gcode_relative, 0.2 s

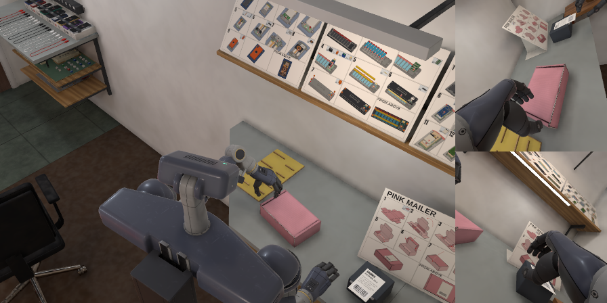R 382 -235 126, 76 -11 -64, 64 -7 77, 31, tips 15 25 124, 21 70 125, 4 72 125, -12 72 122, -28 74 109. L 573 125 142, 2 -5 -100, -46 89 -5, 52, tips 15 -13 125, 21 -80 125, 4 -80 125, -12 -81 122, -28 -83 109. Base. Camera -493 -536 1545, 57 46 -68, 59 -81 -5

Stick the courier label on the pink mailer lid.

T1 G91 G1 X-13.2 Y-50.4 Z-3.0 A-0.4 B-3.0 C-1.5 S27.9
T1 M100 (thumb) 0.0 1.6 -0.1
T1 M100 (index) 0.0 -1.0 -0.3
T1 M100 (middle) 0.0 -1.2 0.0
T1 M100 (ring) 0.0 -1.5 0.0
T1 M100 (little) 0.0 -2.0 0.0
T2 G91 G1 X0.0 Y0.0 Z0.0 A0.0 B0.0 C0.0 S52.2
